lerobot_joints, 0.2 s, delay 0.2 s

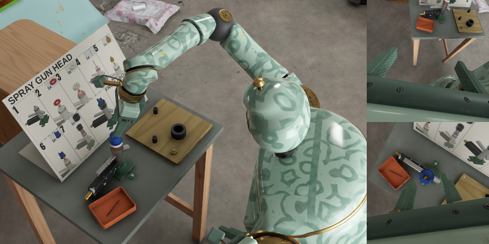R joints 139 26 -102 95 -104 89 17, 596 -73 200, 34 14 -93, 42 -91 2, 46. L joints 78 80 31 142 -88 127 -4, 276 273 317, 61 -45 -65, -59 -80 -1, 110. Torso joints 157. Base. Camera 213 651 1125, 17 -64 -75, -96 -27 1
{"right_j1.pos": 139.2, "right_j2.pos": 26.5, "right_j3.pos": -101.7, "right_j4.pos": 95.4, "right_j5.pos": -104.1, "right_j6.pos": 89.3, "right_j7.pos": 17.1, "right_grip.pos": 42, "left_j1.pos": 77.7, "left_j2.pos": 79.6, "left_j3.pos": 30.7, "left_j4.pos": 141.7, "left_j5.pos": -88.0, "left_j6.pos": 127.0, "left_j7.pos": -4.1, "left_grip.pos": 100, "t1.pos": 156.6, "forward.pos": 0.0, "left.pos": 0.0, "turn_left.pos": 0.0}

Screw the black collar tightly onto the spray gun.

{"right_j1.pos": 142.5, "right_j2.pos": 36.7, "right_j3.pos": -102.7, "right_j4.pos": 104.2, "right_j5.pos": -99.6, "right_j6.pos": 93.7, "right_j7.pos": -1.4, "right_grip.pos": 62, "left_j1.pos": 77.7, "left_j2.pos": 79.6, "left_j3.pos": 30.7, "left_j4.pos": 141.7, "left_j5.pos": -88.1, "left_j6.pos": 127.0, "left_j7.pos": -4.1, "left_grip.pos": 100, "t1.pos": 156.6, "forward.pos": 0.1, "left.pos": 0.2, "turn_left.pos": 0.0}
